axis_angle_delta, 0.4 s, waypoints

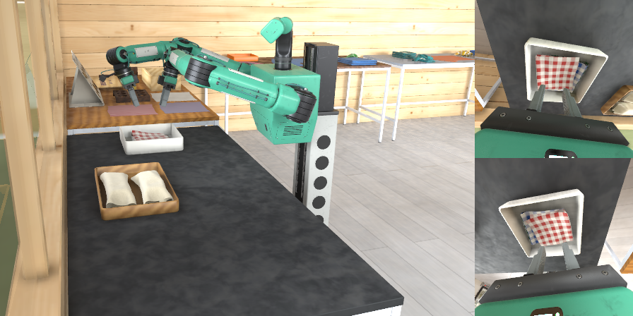R 666 -131 179, -31 9 -95, 5 -99 -11, 35. L 549 -139 172, 29 12 -95, -6 99 10, 36. Base. Camera 796 1930 649, -26 -91 -33, -96 27 2

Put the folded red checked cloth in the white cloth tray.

right position: -1.4 -0.7 0.7; rotation: -0.34 -0.90 0.26 1.0; gripper: 4.4
left position: -1.2 1.3 0.7; rotation: -0.68 0.74 -0.02 1.1; gripper: 4.5
base: 0.0 0.0 0.0
